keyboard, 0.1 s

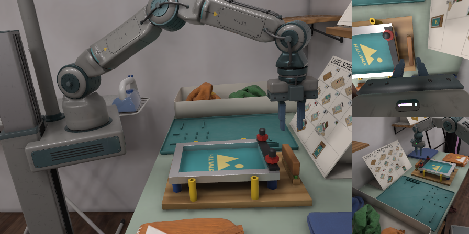R 272 294 728, 0 100 1, 99 0 -10, 32. Base. Camera 1256, -3 32 95, 99 10 0

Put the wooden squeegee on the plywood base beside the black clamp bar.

-
